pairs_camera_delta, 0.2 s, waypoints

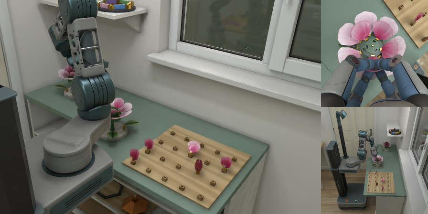R -257 -21 1322, 37 82 44, -44 57 -69, 3, tips 0 -10 156, 11 0 156, 0 12 158, -12 0 157. Base. Camera 771, 4 -88 -47

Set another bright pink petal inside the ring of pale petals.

position x=+0 y=+2 z=+1 rotation rx=+0.0 ry=+0.0 rz=+0.0 grip=-3 thumb thumb_x=-1 thumb_y=+19 thumb_z=-12 index index_x=-23 index_y=+2 index_z=-15 middle middle_x=-3 middle_y=-35 middle_z=-26 ring ring_x=+31 ring_y=+2 ring_z=-23 | base forward=+0 left=+0 turn_left=+0.0
